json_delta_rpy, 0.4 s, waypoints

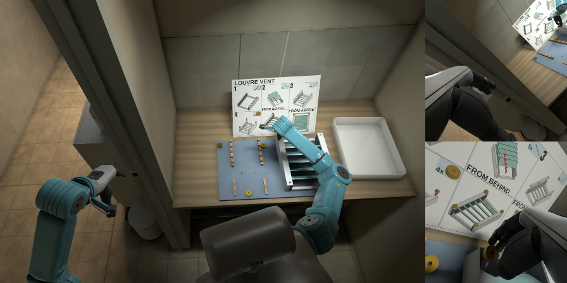R 558 -521 97, 0 0 -100, 53 -85 0, 24, tips 13 27 124, 22 67 125, 4 65 125. L 435 218 508, 0 0 -100, -82 57 0, 96, tips 15 12 123, 21 -106 124, 4 -106 125. Base. Camera 1 135 1216, 51 -26 -82, -51 -86 -4

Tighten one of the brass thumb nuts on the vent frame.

{"right": {"position": {"x": -1.3, "y": 0.4, "z": -0.3}, "rotation": {"roll": 0.2, "pitch": 0.2, "yaw": 50.3}, "grip": 0.29, "thumb": {"thumb_x": 0.0, "thumb_y": -1.0, "thumb_z": -1.0}, "index": {"index_x": -0.3, "index_y": 2.8, "index_z": 0.0}, "middle": {"middle_x": 0.0, "middle_y": 2.9, "middle_z": -0.1}}, "left": {"position": {"x": -0.5, "y": -0.4, "z": 0.3}}, "base": {"forward": 0.1, "left": 0.0, "turn_left": 0.0}}
